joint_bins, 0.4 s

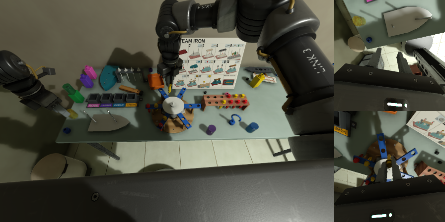R joints 106 1 -114 76 -71 21 -48, 574 -50 998, -1 0 -100, 55 -84 0, 14. L joints 126 59 -126 126 -77 12 -56, 409 400 1033, 0 0 -100, -48 -87 0, 44. Torso joints 764. Base. Camera 120 -4 1446, 54 -4 -84, -7 -100 0

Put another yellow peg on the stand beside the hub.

127 117 119 120 137 132 145 19 128 128 128 128 128 128 128 102 129 128 128 128
